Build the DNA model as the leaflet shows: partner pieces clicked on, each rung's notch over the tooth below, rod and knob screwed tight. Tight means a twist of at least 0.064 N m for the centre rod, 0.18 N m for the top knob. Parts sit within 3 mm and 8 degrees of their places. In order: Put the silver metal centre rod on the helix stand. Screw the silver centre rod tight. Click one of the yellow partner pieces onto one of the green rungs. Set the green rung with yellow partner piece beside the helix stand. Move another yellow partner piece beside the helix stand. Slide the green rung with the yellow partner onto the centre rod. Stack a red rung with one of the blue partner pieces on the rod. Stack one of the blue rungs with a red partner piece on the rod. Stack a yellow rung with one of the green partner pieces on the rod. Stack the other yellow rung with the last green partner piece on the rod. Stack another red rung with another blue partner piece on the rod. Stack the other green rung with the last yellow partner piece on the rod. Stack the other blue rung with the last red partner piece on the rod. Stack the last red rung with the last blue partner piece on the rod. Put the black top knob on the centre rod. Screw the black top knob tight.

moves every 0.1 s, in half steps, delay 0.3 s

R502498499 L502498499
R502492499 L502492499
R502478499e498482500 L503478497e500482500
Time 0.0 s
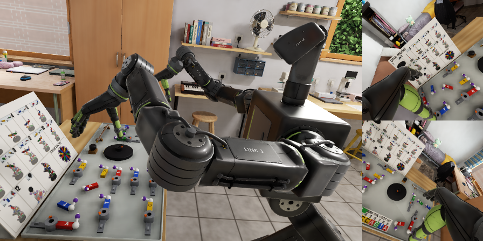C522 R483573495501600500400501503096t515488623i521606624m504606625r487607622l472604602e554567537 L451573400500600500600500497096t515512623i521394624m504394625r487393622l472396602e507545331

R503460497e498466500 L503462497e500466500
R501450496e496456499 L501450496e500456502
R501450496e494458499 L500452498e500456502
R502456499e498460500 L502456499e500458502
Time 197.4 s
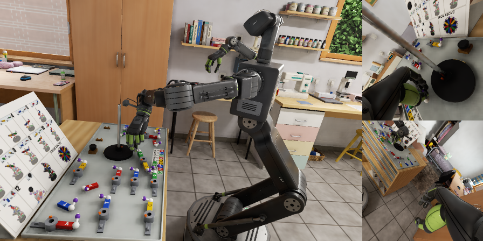C522 R561556631496599509409500458032t515523624i524570626m506570625r490540566l479539560e652540648 L466619468509599494534503594003t516462624i524446625m506441626r490460561l479461555e506550433

R460472428539442541500 L477436608520550528500t500488496
R460472428536440548500 L477438608524554527500i499505498m500510495l500499499
R460474430532438553500 L482440605531558526500t501488495i498506498m500507497r499499499l500499499
R459474432527438556500 L487440604535562523500l500499499
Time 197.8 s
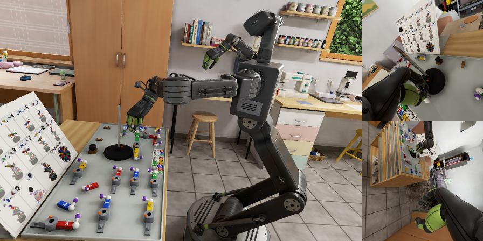C522 R550550617465588533432500426032t515523624i524570626m506570625r490540566l479539560e644537650 L460604489491599504561502579000t516459624i524446625m505442625r490459558l479460552e504545435

R504498501499502498500 L501500494498498500500t499502502i500502501m501499503r500501509l500502508
Li501503500m501500502
Li501503500m501501502
Lt500495498i499504498m500501499
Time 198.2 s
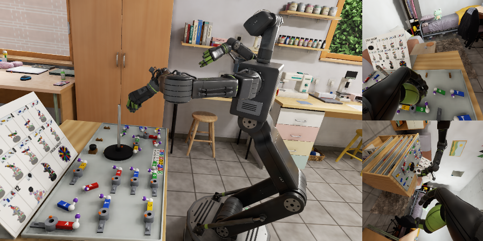C522 R541544603426562526467501405032t515523624i524570626m506570625r490540566l479539560e642538651 L456592510481594529586502551000t516455622i523447625m505448623r490459557l478459551e504543435

Lt501488496i498507498m500504498r500499498l501499498
R504500501500502500500 L503500497t501483493i497509497m499507496r500500498
R509504513492514490500 L508498483499498498500t501489496i498505498m500503498r500500498l501500498
R521510530484532473500 L513498462494498492500t500505499i500494500m500493500r500500501l500500501
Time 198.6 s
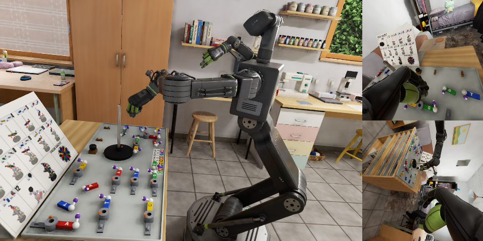C522 R544546607437571531456500410032t515523624i524570626m506570625r490540566l479539560e642537651 L457596504482596520579503561000t515457624i524449625m506448625r490460566l478461559e504544436

R535516550474546463500 L523496432490500489500t500518501i502485500m500485501r500500502
R545522567465556458500 L534496405488500489500t500521501i500487500m500484501l500500502
R555528577457560458500 L535498401486500488500i500487500m500488501
R556532582453560464500 L531502415486500488500
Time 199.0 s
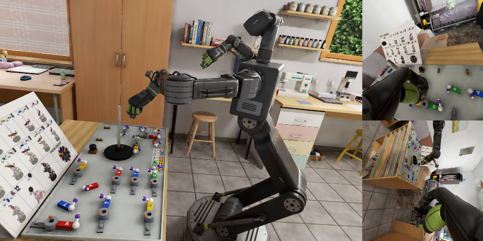C522 R547548612452581534442500419032t515523624i524570626m506570625r490540566l479539560e642537651 L459596498485598516579502562000t515457623i524446626m506446624r490460564l479461558e505544433

R551530578454556470500 L521506439487500486500
R541524566458548479500 L513508464489500487500m500499500
R525514541472532487500 L504510483490500491500
R509504515 L502510492493500494500
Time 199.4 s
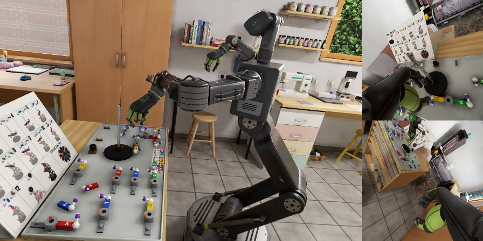C522 R560555629491598515412500452032t515523624i524570626m506570625r490540566l479539560e649539649 L466597478494600507579501562030t515476624i524431626m506431625r490460566l479461559e516544420

L500508498
hold
R500498498
hold
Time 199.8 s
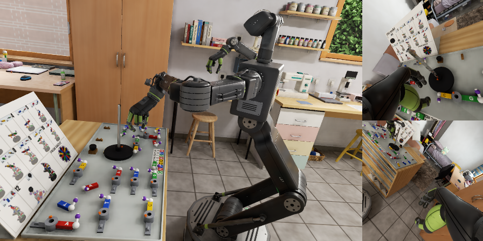C522 R565558636501600499405501470032t515523624i524570626m506570625r490540566l479539560e655541647 L468599474500600501579499562032t515477624i524430626m506430625r490460566l479461559e518544419

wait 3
L500498500
hold
L500498500
hold
hold
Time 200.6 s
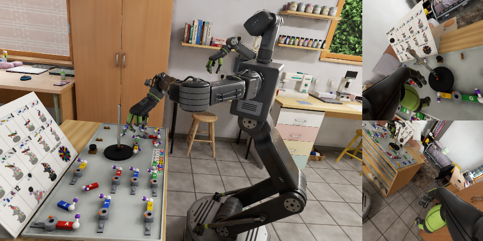C522 R565558635501600500405501470032t515523624i524570626m506570625r490540566l479539560e654541647 L468599474500600501579499562032t515477624i524430626m506430625r490460566l479461559e517544419

L509514515495498505500t500501500i500499500m500499500e482498514
L518532529487498509500e465500535
L520544536485498513500e456512551
L518552535485496511500
L513544522487496509500
L506532508490498506500
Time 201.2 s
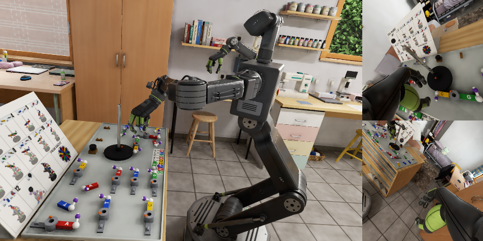C522 R565558635501600500405501470032t515523624i524570626m506570625r490540566l479539560e654541647 L469603477497600497578505562033t515477624i524429626m506429625r490460566l479461559e513544423

L502520499
L500512498
R502498499 L500504498
hold
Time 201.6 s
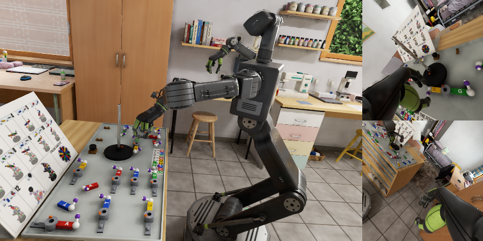C522 R564558636501600500405501470032t515523624i524570626m506570625r490540566l479539560e654541647 L471613482490599486576516563033t515477624i524429626m506429625r490460566l479461559e506548432

hold
hold
L508492475505518497500t500502500i500498500m500498500
L517488449510538492500
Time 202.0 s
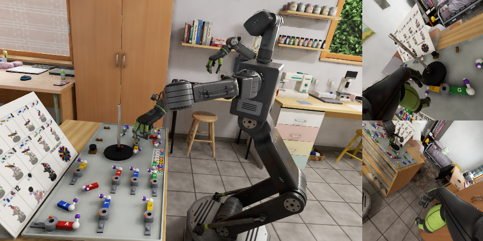C522 R565558636501600500405501470032t515523624i524570626m506570625r490540566l479539560e655541647 L471614482490599486576516563033t515477624i524429626m506429625r490460566l479461559e506549433

L526486426513548489500
L528490418513552489500
L521502441511548488500
L509514471507540489500
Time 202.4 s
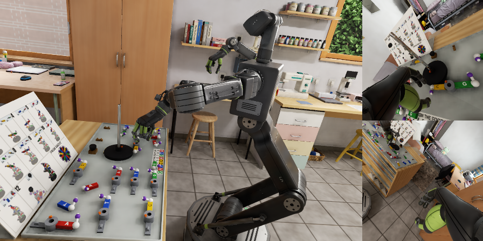C522 R564558636501600499405501470032t515523624i524570626m506570625r490540566l479539560e655541647 L474613475492599492587510548037t515479624i524428626m506427625r490460566l479461559e514547423

L500516492503522495500
L498514500
hold
L500502500500500500500
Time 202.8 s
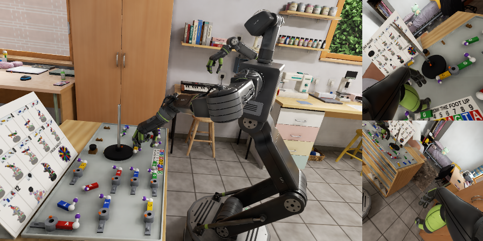C522 R565558635501600500405501470032t515523624i524570626m506570625r490540566l479539560e655541647 L478614465499600500598501518037t515479624i524427626m506427625r490460566l479461559e537544405

hold
hold
L504498526500506500500t500499500i500501500m500501500
L507496555500512500500t500494499i499504499m500503499
L509494587500514500500t500499500i500501500m500501500
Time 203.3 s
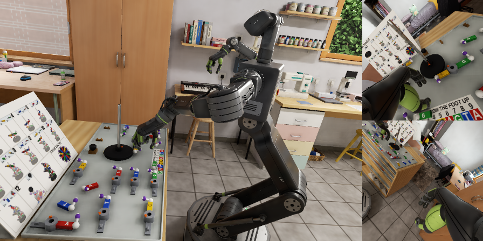C522 R565558635501600500405501470032t515523624i524570626m506570625r490540566l479539560e655541647 L477616465499600501599501517037t515479624i524427626m506427625r490460566l479461559e538544405

L511492612500516500500t500493499i499503499m500503499l500500499
L512492627500518500500t500501500i500499500m500499500l500500501e401508574
L513494631500520500500t500495499i500503499m500503499l500500499e402506589
L513492629500522500500t500503501i500500501m500500501l500500501e411508600
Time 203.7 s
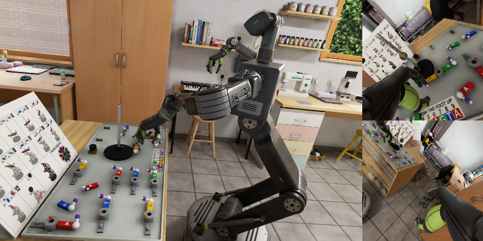C522 R565558635501600500405501470032t515523624i524570626m506570625r490540566l479539560e655541647 L479615479499600501600501508032t515476624i524429625m506429625r490460566l479461559e530545409

L516492628500520500500t500502501e421504604
L516494628500520500500
L514496627500520500500t500501500
L511500614500518498500
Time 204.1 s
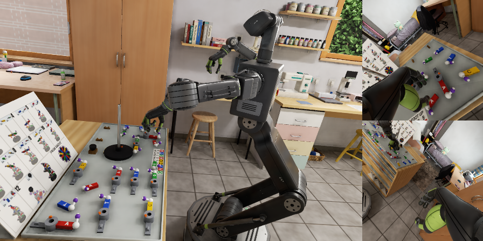C522 R565558636501600500405501470032t515523624i524570626m506570625r490540566l479539560e654541647 L482614508499600500600501493029t515475624i523431625m506430625r490460566l479461559e509547428

L508502595500516500500e472504588
L502510558502514500500
L497516522502510500500
L494514501
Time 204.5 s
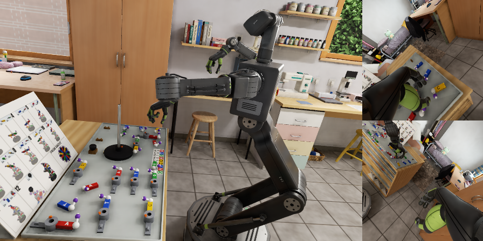C522 R565558636501600500405501470032t515523624i524570626m506570625r490540566l479539560e655540647 L484614535500600500598500479031t515476624i523430626m506430626r490460566l479461560e496549453

L495510495502502500500
hold
L499500498
hold
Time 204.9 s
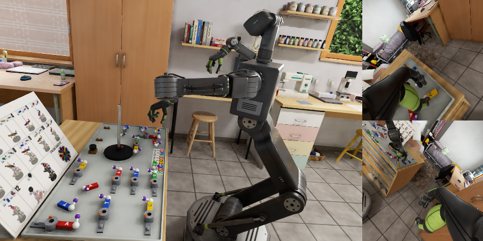C522 R565558636501600500405501470032t515523624i524570626m506570625r490540566l479539560e655541647 L484617540500600500596500473031t515476624i523430626m506430626r490460566l479461560e495550460

hold
hold
hold
L501498496
hold
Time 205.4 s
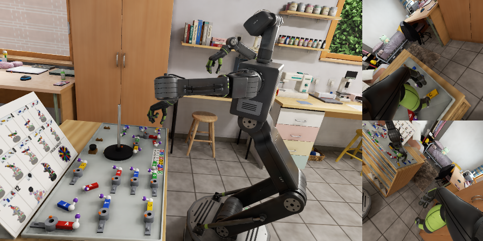C522 R565558636501600499405501470032t515523624i524570626m506570625r490540566l479539560e655541647 L483617540500600501596500473031t515476624i523430626m506430626r490460566l479461560e495551459

L501498496
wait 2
L503522497t500499500i500502500m500501500
L505546497t500494499i500504499m500503499l500500499
L505548497t500499500i500502500m500501500
L502536499t500499500m500501500
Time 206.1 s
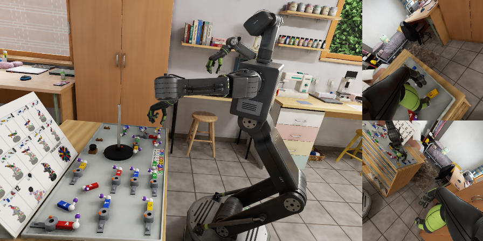C522 R565558636501600499405501470032t515523624i524570626m506570625r490540566l479539560e655541647 L483618540500600501596501473031t515476624i523430626m506430626r490460566l479461560e495551459

L500524498e500508508
L500516498500500500500l501500500
hold
hold
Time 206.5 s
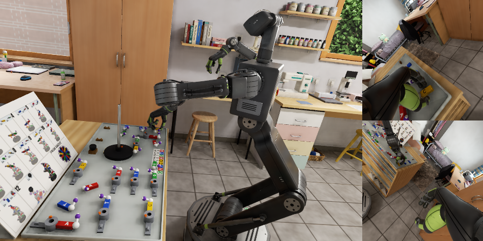C522 R565558636501600499405501470032t515523624i524570626m506570625r490540566l479539560e655541647 L484628540500600500596500473027t515474624i523433626m506432625r490460566l478461559e495556460

Li501499500
hold
Lt500496500i500506500m500505500
Li500505500
Lt500495500i500506500m500505500
Lt500496500i500508499m500505500
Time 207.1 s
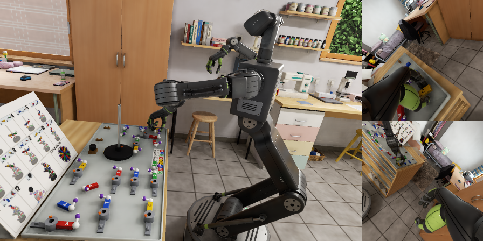C522 R565558636501600500405501470032t515523624i524570626m506570625r490540566l479539560e655541647 L484629540500600500596500473027t515474624i524433626m506432625r490460566l479461559e495556461

L503500497t500496500i500507499m500505500
Lt500496500i500508499m500505500
Lt500497499i499503499m500502499
Lt501489496i498506498m500505497r500500498l500500499
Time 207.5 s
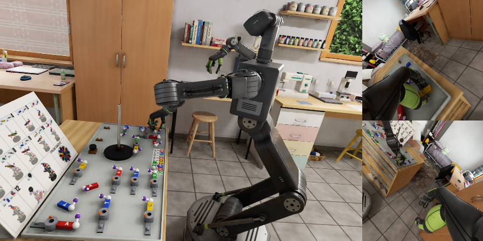C522 R565558636501600499405501470032t515523624i524570626m506570625r490540566l479539560e655541647 L483629540500600501596501473015t515469624i524439626m506439626r490460566l479461559e495556461

Lt502481493i498509496m499508495r500500497l500500497
Lt502479492i498510496m499509495
Li498511496m499510496r500500497l501500497
Lt502480493r500500497
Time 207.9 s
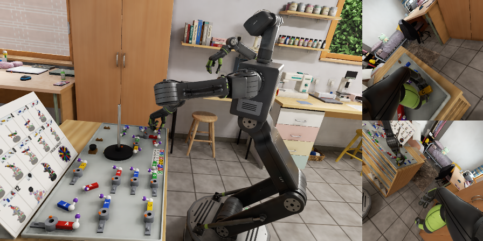C522 R565558636501600499405501470032t515523624i524570626m506570625r490540566l479539560e655541647 L484629540500600500596500473012t515468624i524441626m507441625r490460565l479461559e495556461

Ll500499498
L501496496r500500497l500500498
L501474494
L499450487500498500500r500499497l500499498
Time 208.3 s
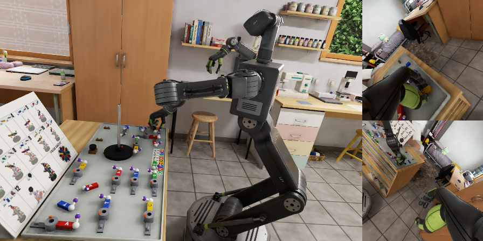C522 R565558636501600499405501470032t515523624i524570626m506570625r490540566l479539560e655541647 L484629540500600500596500473011t515467624i524441625m506441625r491460561l479461555e495556461

L498440450500496500500
L496446406500494500500
L497462380500492500500r499499499l500499499e543470383
L495478369500490500500e559472377
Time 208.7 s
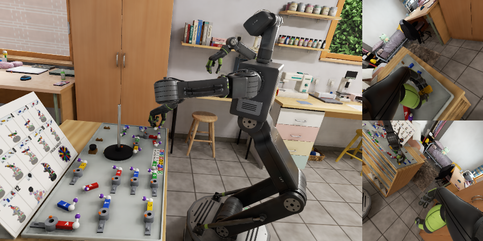C522 R565558636501600499405501470032t515523624i524570626m506570625r490540566l479539560e655541647 L484622538500600500596500473011t515467624i524441625m506441625r491459558l479460553e495554459

L496488365500490500500
L498492366500490500500r500499499l500500499
L502494367500488498500
L506496368500488500500
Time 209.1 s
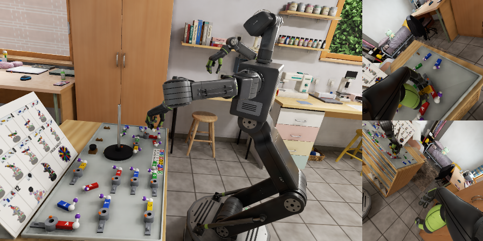C522 R565558635501600500405501470032t515523624i524570626m506570625r490540566l479539560e655541647 L483615511499600501598501480011t515467624i524441625m506441625r490458557l478458552e504547435

L512496367498488500500
L517494366498488500500
L521494367500488500500
L524494368500488500500e641484463
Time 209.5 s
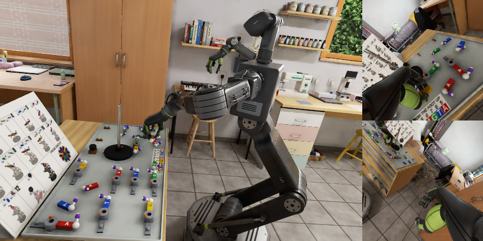C522 R565558635501600499405501470032t515523624i524570626m506570625r490540566l479539560e654541647 L483614482499600501599501489011t515467624i524441625m506441625r490458556l478458551e528546410

L530496369500488500500
L534498372500488500500
L532500372498488500500
L527506375498488500500e581466508
